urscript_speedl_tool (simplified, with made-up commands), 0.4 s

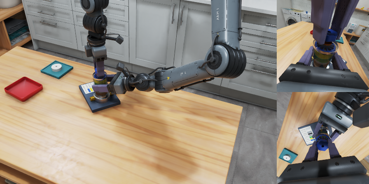R -151 640 937, -1 100 0, 35 0 -94, 35. L -157 708 940, -91 26 31, 32 0 95, 60. Base. Camera 809, 1 63 78, 100 -1 0

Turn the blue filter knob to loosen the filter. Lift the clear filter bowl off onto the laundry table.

right: speedl(in_tool([-0.001, -0.001, 0.000, -0.01, 0.00, -0.01]), a=5)
right: rq_move(131)
left: speedl(in_tool([0.000, 0.000, 0.000, 0.00, 0.00, 0.00]), a=5)
left: rq_move(107)
set_base([0.000, 0.000, 0.000])
